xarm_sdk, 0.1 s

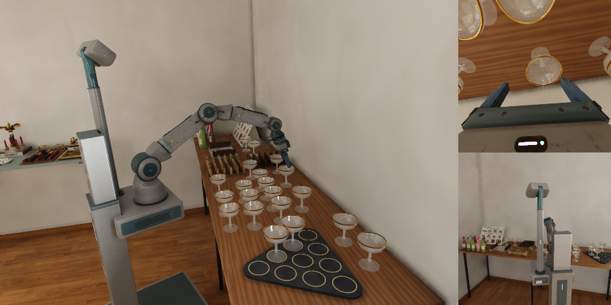R 769 -152 152, 26 -13 -96, 48 88 1, 110. Base. Camera -260 -1317 729, 48 82 -31, 85 -52 -6
arm.set_servo_cartesian([769.2, -152.1, 151.6, 179.6, 16.7, 151.4])
arm.set_gripper_position(850)
base.move(0.0, 0.0, 0.0)

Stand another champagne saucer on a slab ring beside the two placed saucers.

arm.set_servo_cartesian([782.1, -136.9, 139.1, 179.6, 17.1, 151.3])
base.move(-0.2, 0.0, 0.0)
